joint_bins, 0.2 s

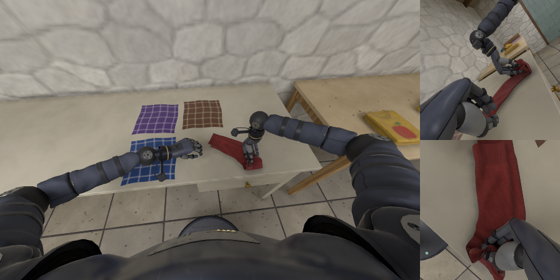R joints 58 47 -82 96 72 -84 38, 412 -230 838, -70 -15 -70, 68 14 -72, 0, tips 12 44 124, 24 55 126, 3 58 126, -12 49 122, -28 51 109. L joints 40 47 -76 105 109 -13 -60, 446 23 878, 17 -50 -85, -29 80 -53, 8, tips 15 -35 124, 21 -58 125, 4 -58 125, -12 -59 122, -28 -61 109. Torso joints 753. Base. Head -5 55. Camera 122 -6 1454, 57 -5 -82, -9 -100 0

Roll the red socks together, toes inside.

129 124 129 121 129 127 124 0 128 128 128 128 128 128 128 128 128 128 128 128 128 128 128 128 128 128 128 128 128 128 21 128 128 128 128 128 128 128 128 128 128 128 128 128 128 128 128 128 128 128 128 128
